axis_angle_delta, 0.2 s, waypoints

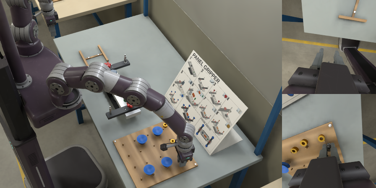R 379 -594 27, 0 0 -100, -32 -95 0, 15. L 262 408 167, 0 0 -100, -21 -98 0, 37. Base. Camera -271 -1192 1448, 39 54 -74, 82 -58 0

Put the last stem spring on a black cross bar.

right position: 0.0 0.1 1.2; rotation: -0.58 -0.79 -0.17 0.1; gripper: 0.0
left position: 0.0 0.0 0.0; rotation: -0.95 0.32 -0.03 0.1
